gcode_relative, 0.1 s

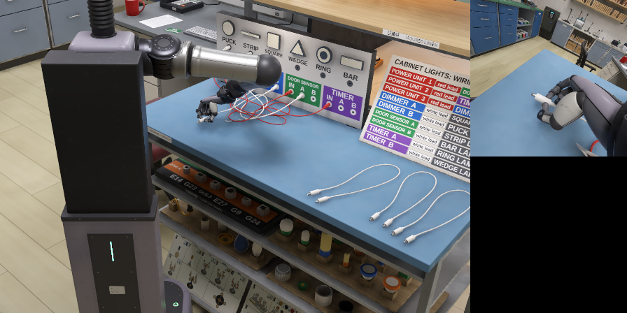R 303 -252 879, -32 32 -89, 71 71 0, 1, tips 14 28 90, 15 47 92, 5 36 55, -9 34 50. Base. Camera -1421 -322 1796, 85 -2 -52, -2 -100 1

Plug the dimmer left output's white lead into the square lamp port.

G91 G1 X5.3 Y-5.4 Z5.6 A0.1 B-0.1 C6.2 S0.0
M100 (middle) 0.0 0.5 -0.9
M100 (ring) 0.0 0.6 -1.0
